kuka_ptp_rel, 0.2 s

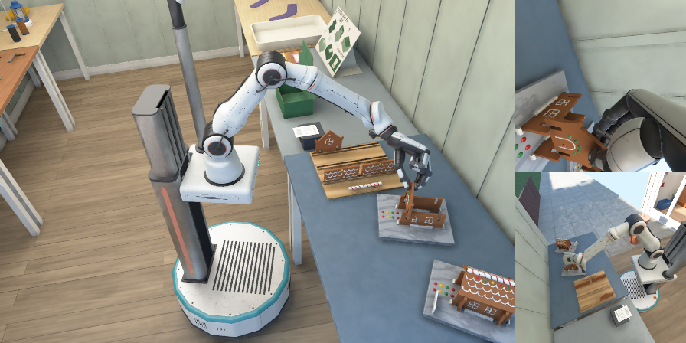R joints -6 32 93 111 -46 -122, 782 -105 181, 5 -75 -65, 100 6 1, 4, tips 21 51 176, 33 77 178, 9 75 178, -14 61 79, -31 60 72. Torso joints 541. Base. Camera 441 -1157 1218, -15 72 -68, 99 13 -8

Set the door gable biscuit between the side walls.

PTP_REL {A1 -0.02, A2 0.47, A3 0.16, A4 -0.76, A5 0.09, A6 0.96}
GRIP(0.0)
